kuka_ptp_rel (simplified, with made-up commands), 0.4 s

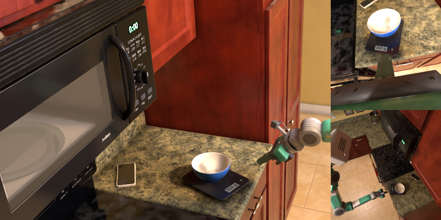R joints 119 43 -124 103 -153 30 10, 416 -208 142, 75 -1 -66, 0 -100 1, 0. Torso joints 505. Camera 16 1185 1109, 43 -78 -45, -89 -44 -10

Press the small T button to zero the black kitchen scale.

PTP_REL {A1 -1.97, A2 0.22, A3 0.50, A4 -7.20, A5 8.48, A6 -6.93, A7 -8.07}
GRIP(0.4)
